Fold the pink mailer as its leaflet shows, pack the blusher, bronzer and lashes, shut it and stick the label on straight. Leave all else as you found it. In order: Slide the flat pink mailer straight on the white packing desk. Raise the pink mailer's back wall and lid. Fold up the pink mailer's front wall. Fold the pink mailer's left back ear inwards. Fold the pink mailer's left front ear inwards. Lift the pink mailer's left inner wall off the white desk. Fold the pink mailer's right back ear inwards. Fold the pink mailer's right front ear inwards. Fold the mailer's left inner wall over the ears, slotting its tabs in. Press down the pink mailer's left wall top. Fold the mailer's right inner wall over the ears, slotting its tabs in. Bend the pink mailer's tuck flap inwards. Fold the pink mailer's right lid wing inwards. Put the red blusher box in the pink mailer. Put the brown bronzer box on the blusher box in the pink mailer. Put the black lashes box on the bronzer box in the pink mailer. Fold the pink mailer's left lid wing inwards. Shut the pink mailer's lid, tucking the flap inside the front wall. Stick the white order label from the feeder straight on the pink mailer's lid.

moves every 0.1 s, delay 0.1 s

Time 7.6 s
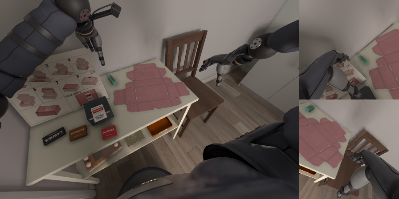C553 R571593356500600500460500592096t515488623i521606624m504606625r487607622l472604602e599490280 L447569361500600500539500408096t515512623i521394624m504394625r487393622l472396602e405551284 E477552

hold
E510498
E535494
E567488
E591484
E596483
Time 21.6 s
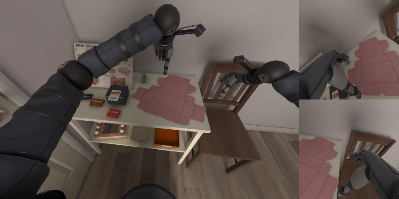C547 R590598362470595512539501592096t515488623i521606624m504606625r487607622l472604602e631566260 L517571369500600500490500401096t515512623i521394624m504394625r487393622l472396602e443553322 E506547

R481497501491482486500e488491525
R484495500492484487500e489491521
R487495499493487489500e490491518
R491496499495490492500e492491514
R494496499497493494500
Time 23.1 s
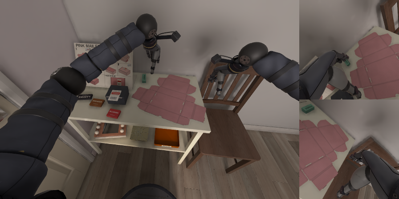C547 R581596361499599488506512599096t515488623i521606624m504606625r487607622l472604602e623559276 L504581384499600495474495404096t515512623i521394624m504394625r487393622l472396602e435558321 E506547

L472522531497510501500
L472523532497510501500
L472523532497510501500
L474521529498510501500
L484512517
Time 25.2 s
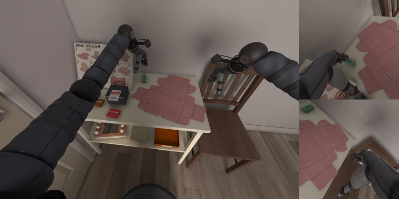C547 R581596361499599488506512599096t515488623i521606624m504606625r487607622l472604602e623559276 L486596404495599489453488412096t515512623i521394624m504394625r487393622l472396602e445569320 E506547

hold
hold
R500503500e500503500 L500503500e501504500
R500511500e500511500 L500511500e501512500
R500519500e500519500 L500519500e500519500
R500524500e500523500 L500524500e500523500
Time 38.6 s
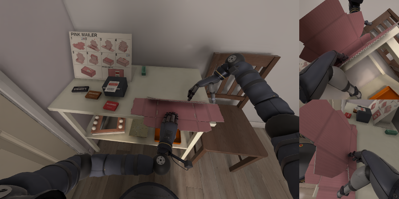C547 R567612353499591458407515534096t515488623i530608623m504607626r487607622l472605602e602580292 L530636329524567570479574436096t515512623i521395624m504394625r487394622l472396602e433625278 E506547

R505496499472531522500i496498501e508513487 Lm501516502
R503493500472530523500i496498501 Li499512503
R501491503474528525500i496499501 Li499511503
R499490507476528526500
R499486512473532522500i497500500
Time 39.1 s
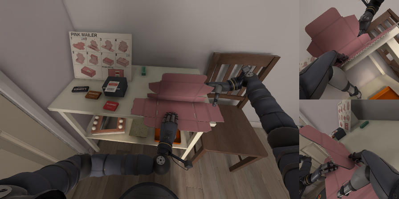C547 R567607352430540441439510579096t515488623i525604625m504607626r487607622l472605602e606589284 L530636329524567570480574436096t515512623i521396625m504394625r487394621l472396602e433626278 E506547

R501482515470535516500i498502499
R510485511477535505500e532505452 Li500510503m501515502
R520493506488532494500i499502499
R527502502505518488500
R530508500520501485500 L499512500
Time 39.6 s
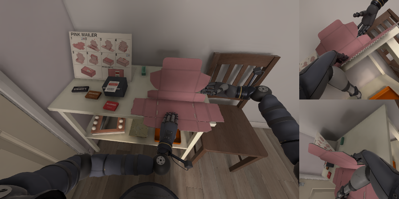C547 R570598359401508488492537593096t515488623i521602625m504606626r487607622l472605602e619595262 L530636329524567570479574436096t515512623i521395624m504394625r487394621l472396602e433626278 E506547

R528511500527489485500 L499507501
R523511498529483486500 L499501500
R521510497529481486500 L500496500
R520509496529481485500 L499492497497500501500i499507502m501512501
R516507493528481484500 L495492484503502499500i499504501m501508500e492500497
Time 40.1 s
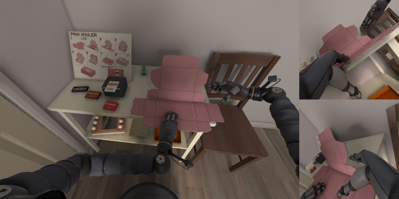C547 R585604357410540484479493598096t515488623i521602625m504606626r487607622l472605602e617595264 L530634328523569569478573435096t515512623i521400626m504399627r487394621l472396602e432625278 E506547

R511506488526482481500 L490494472509503497500i500499499m500502500e484502491
R501502482524484476500 L487497470512505495500i500492498m499491499e478501489
R492498476521487472500 L486500474513506494500i501491497m499488499e475498490
R485497472519489470500 L485502477514507494500i501491497m499490498e475496493
R483497473517491472500e521489467 L486502479513507495500
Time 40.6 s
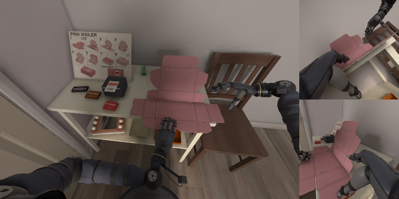C547 R589607349440579487441468574096t515488623i521602625m504606626r487607622l472605602e620591263 L525631316532555577479583449096t515512623i521400626m504399626r487394621l472396602e424625274 E506547

R488498483510494483500 L491502487507504497500
L497501496502501499500m500499500
R500501501500500500500
R500501501
hold
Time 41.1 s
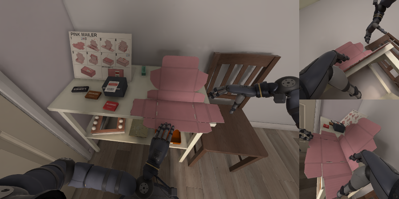C547 R586607342465594497427475563096t515488623i521602625m504606626r487607622l472605602e626588254 L522632310539544581481590461096t515512623i521399626m504394625r487394621l472396602e418624272 E506547

hold
hold
Rt505503501i501506498
Rt533524502i502517493m500508498r500503499
Rt556554489i503527486m500519495r499514494l497504498
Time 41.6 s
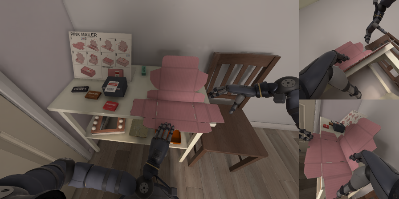C547 R586607342465593497427474564096t519490624i521605624m504607626r487607622l472605602e626588254 L522632311539544581481590461096t515512623i521399626m504394625r487394621l472396602e418624272 E506547

Rt552579469i504529480m500533487r497524488l494509493
Rt514586454i504524480m500532485r496525485l490516485
Rt486563463m501522486r496523482l491515485
Rt479533480m501512490l494510489
Rt491508496i499500500m500504495r499507493l497504495
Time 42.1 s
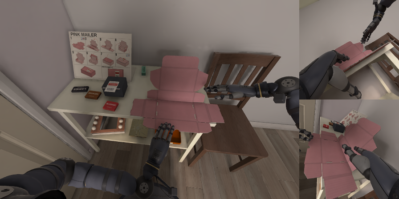C547 R586607342464593497427474564038t571590582i526639602m504647609r483637605l463618592e626588254 L522632311539544581481590461096t515512623i521399626m504394625r487394621l472396602e418624272 E506547

Rt496495505i494478517m499479514r500493506
Rt493480511i490446527m499428518r502455522l501481512
Rt482467510i493423519m501401484r506411504l510440510
Rt471458500i498435504m503424455r507413464l516423481
Rt472464493m502468455r505448449l512446459
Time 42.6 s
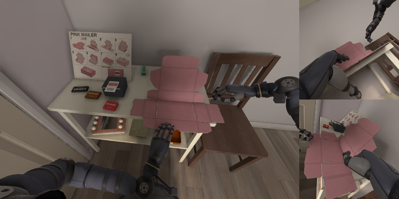C547 R586607342464593497427474564000t546575589i516570629m505559609r487570615l468575604e626588254 L522632311539544581481590461096t515512623i521399626m504394625r487394621l472396602e418624272 E506547

Rt482478494i500490498m501494479r502486467l509481463
Rt491492496i500497499m500499493l503498484
Rt496498497r500500495l501500495
Rt499499498r500500496l500500498 Lt505497501i500494498m500499500
Rt499499498 Lt532478502i501487495m500492499r500497499
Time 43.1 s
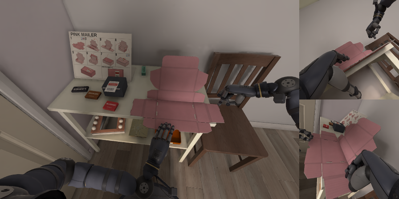C547 R586607342464593497427474564000t523545582i517548625m506544575r490540568l478539561e626588254 L522632311539544581481590461096t515512623i521399626m504394625r487394621l472396602e418624272 E506547

Lt556448490i503472485m500481496r499486495l498496497
Lt552422470i504468479m500467487r498476489l494493495
Rt499500499 Lt516413454i504471477m501467483r496470481l491487489
Lt484433461i503485485m501476484r497481487l491485486
Lm500488490r498490491l494489489
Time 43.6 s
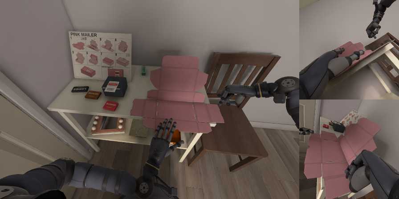C547 R586607342464593497427474564000t522544580i517547624m506544574r490540566l478538560e626588254 L522632311539544581481590461046t577419587i526361603m504355610r484364606l465388597e418624272 E506547

Lt488490496i499501501m500497496l497495494
Lt495506506i494520516m499522515r500508506l498498498
Lt494520512i490552526m499573518r502546519l501519511
Lt484534511i492572520m501599484r505588500l509559508
Lt473542502i498566506m503577455r506585461l515575480
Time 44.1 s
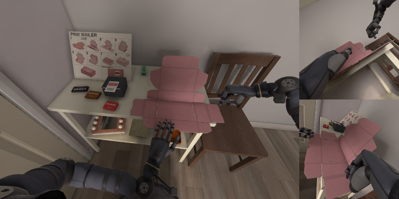C547 R586607342464593497427474564000t522544580i517547624m506544574r490540566l478538560e626588254 L522632311539544581481590461000t554411586i517397625m503402625r484391618l462395600e418624272 E506547

Lt471538493m502532456r505549451l512552457
Lt481522493i501515497l509518466
Lt490511496i500506498m500501493
Li500503499r500500494l501500494
R494503501506496497500 Lt498502499i500502499
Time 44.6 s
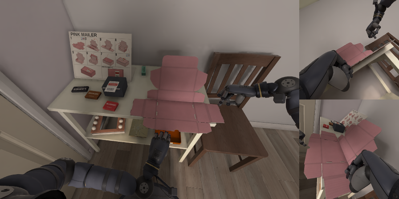C547 R586607342464593497427474564000t522544580i517547624m506544574r490540566l478538560e626588254 L522632311539544581481590461000t523454581i517451625m506456575r490461571l478461564e418624272 E506547

R484508502515489491500 L500501502501500499500i500501500
R473512504521484487500 L500502503502500499500t499501499
R466513506522482486500 L500502504502499499500
R459514508519484488500 L500502505
R453513510515487490500 L500501506501500500500
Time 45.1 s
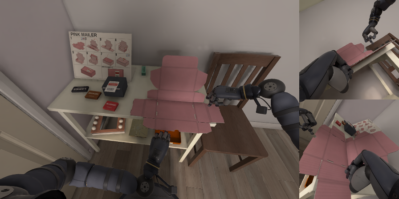C547 R573613345481596520410475535000t522544580i517547624m506544574r490540566l478538560e623593256 L522632312539541582482591463000t521456580i517452625m506457574r490460567l478461559e418624273 E506547

R450513511512489492500 L501500506501500500500
R449513512510490493500 L500500506
R457516511507493495500 L501500505
R472521510504496497500 L501500505
R487522507 L501499506
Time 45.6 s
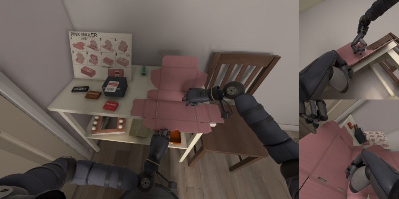C547 R550620351488593535403482514000t522544580i517547624m506544574r490540566l478538560e613600266 L522633315539541582482591463000t521456580i517452625m506457574r490460567l478461559e419624274 E506547

R497520502 L501499506
R501514500 L500495505
L500487505
R502514500 L501480508497500501500
L501476512492500504500i499497501e498495510
